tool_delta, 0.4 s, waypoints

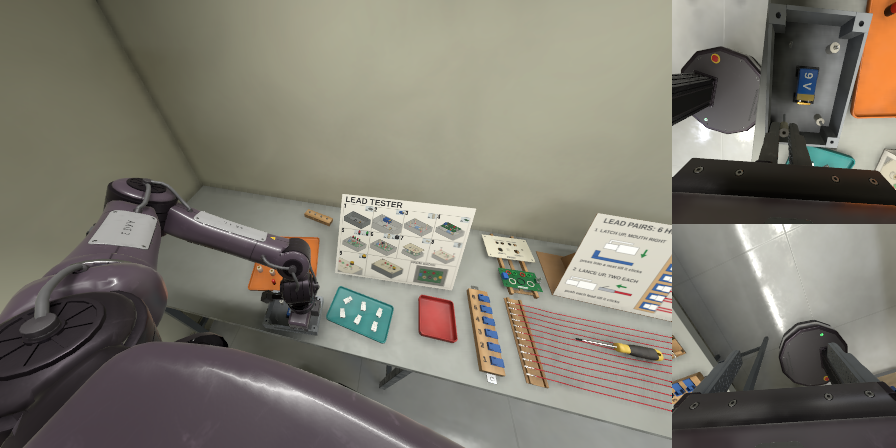R 445 596 -176, 0 100 0, -49 0 -87, 110. L -88 686 229, 0 100 0, 14 0 99, 11. Base. Head 23 49. Camera 757, 0 75 66, 100 0 0

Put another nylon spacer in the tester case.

R500500500 L499500506500499499495 B500500500
